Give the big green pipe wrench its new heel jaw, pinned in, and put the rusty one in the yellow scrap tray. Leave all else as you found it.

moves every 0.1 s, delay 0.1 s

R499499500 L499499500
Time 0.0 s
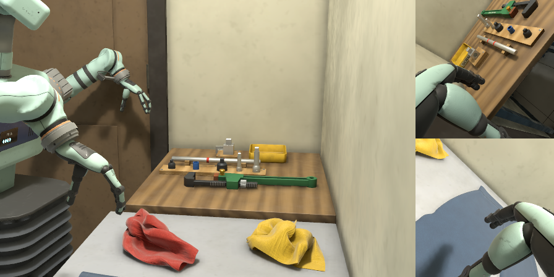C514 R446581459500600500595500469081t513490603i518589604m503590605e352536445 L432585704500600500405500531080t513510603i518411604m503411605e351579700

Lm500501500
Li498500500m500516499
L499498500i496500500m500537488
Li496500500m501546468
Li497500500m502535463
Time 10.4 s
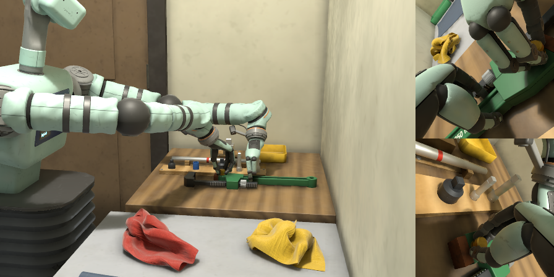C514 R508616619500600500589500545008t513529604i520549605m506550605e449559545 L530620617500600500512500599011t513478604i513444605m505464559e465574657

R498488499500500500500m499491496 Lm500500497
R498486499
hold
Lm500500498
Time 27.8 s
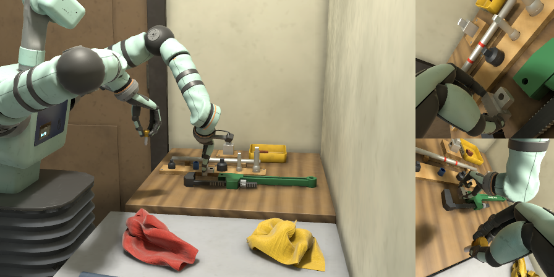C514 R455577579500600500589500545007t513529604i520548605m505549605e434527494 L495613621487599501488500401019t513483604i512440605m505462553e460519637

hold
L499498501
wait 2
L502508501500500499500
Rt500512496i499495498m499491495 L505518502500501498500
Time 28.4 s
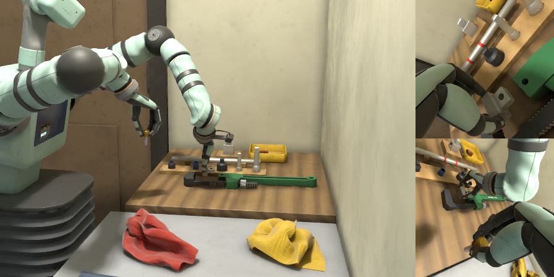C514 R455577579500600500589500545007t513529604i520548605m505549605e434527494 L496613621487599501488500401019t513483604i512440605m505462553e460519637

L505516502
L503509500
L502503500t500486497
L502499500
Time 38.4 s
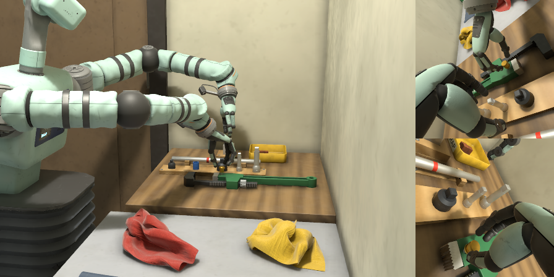C514 R507609620503600500589497545025t513521604i520557605m505559605e450554544 L514593652501600500479500598026t512487604i513434606m505463562e444538702

R499494499i500496500m500495500
Rt500504500i500494500m500495500
R498498499t500504500i500494500m500495500
Rt500504500i500495500m500495500
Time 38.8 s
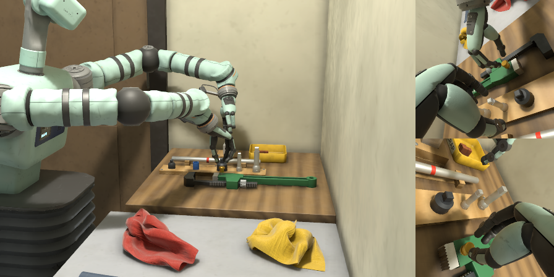C514 R507607620500600500589500545014t513527604i520553605m505554605e450553544 L514593652501600500479500598026t512487604i513434606m505463562e444538702

Rt500504500i500494500m500495500
R499498499t500504500i500494500m500495500
Rt500504500i500494500m500495500
Rt500504500m500495500
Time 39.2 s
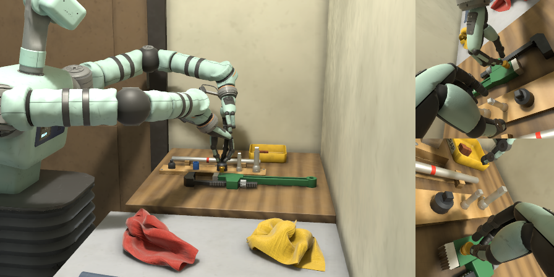C514 R507607620500600500589500545003t513531604i520546606m505547605e450553544 L514593652501600500479500598026t512487604i513434606m505463562e444538702

R499501499m500498500
R499504499t500505499i499496499m500497499
R499506499t501510496i498494497m499495497
R499506499t501515494i497492497m499493496
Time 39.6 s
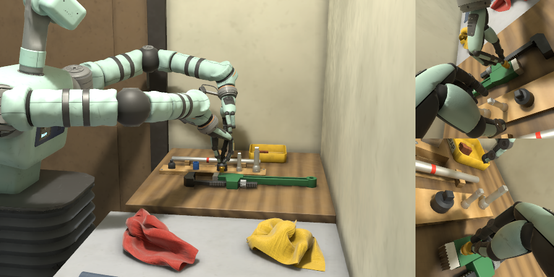C514 R507607620500600500589500545000t513534605i521543606m505544606e450553544 L514593652501600500479500598026t512487604i513434606m505463562e444538702

R499506499t501507498i499497499m500497499
R498507499t500502499i499498499m500499500
R498510499500500501500t501504499i499497499m500498499
R499513499t501509497i498495498m500496498
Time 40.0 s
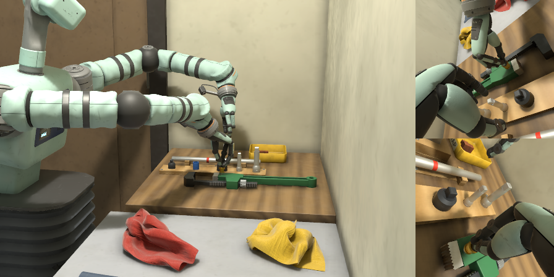C514 R508610620501600500589499545000t513537604i520542605m505542605e450555545 L514593652501600500479500598026t512487604i513434606m505463562e444538702

Rt501507498i499494498
R499507499t501504498i499494498m500497499
hold
Rt501504498i498497499
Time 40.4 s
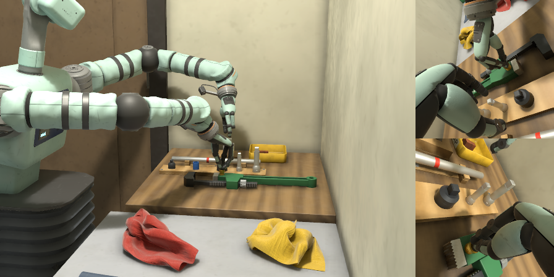C514 R508612620500600500589500545000t513538604i521541605m506542604e450556545 L514593652501600500479500598026t512487604i513434606m505463562e445538702

R498504499t501506498
R498492499t501500500i500502500m500502500
R497478498t500489501i500511501m501512501
R490464495t500483501i501516501m501514500
R481459490t500484500i500516500m500515500e501478481
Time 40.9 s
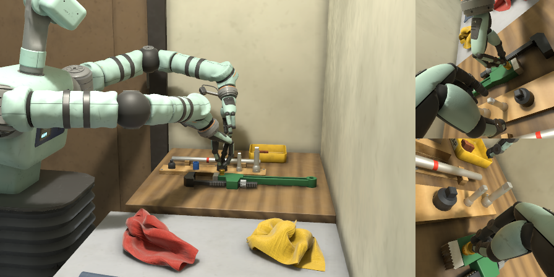C514 R508609620499600500589500545000t513534604i520544606m506545605e450554544 L514593652501600500479500598026t512487604i513434606m505463562e444538702

R471463485t500489500i500511499
R468471482t500495500
R478484488
R492494496
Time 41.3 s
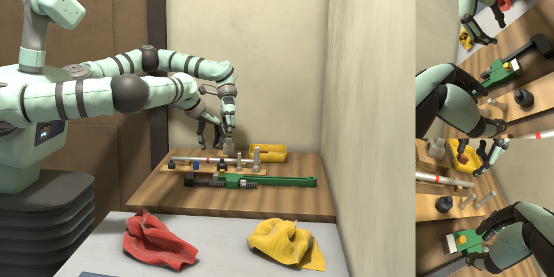C514 R497594614501600500589499545029t513519604i520559605m506560605e450543533 L514593652501600500479500598026t512487604i513434606m505463562e444538702

hold
hold
hold
R498498498
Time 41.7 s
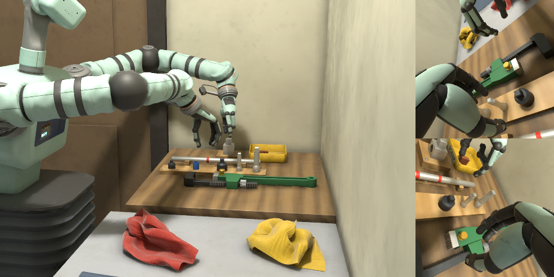C514 R495593614500600500589500545030t513518604i520560605m506560605e450542532 L514593652501600500479500598026t512487604i513434606m505463562e444538702

hold
hold
hold
hold
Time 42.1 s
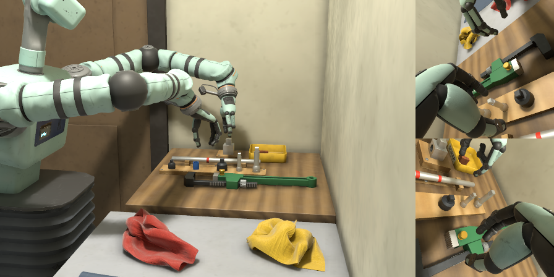C514 R495592613500600500589500545030t513518604i520560605m506560605e450542532 L514593652501600500479500598026t512487604i513434606m505463562e444538702

hold
hold
hold
hold
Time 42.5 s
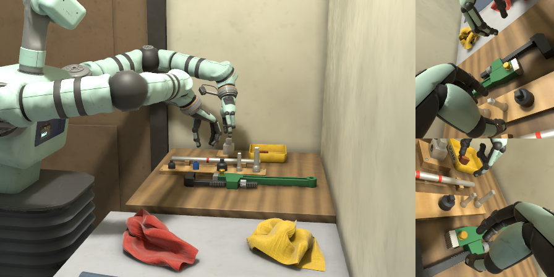C514 R495592613500600500589500545030t513518604i520560605m506560605e450542532 L514593652501600500479500598026t512487604i513434606m505463562e444538702

hold
hold
hold
hold
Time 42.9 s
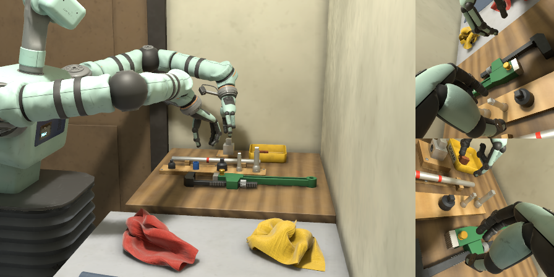C514 R495592613500600500589500545030t513518604i520560605m506560605e450542532 L514593652501600500479500598026t512487604i513434606m505463562e444538702

done
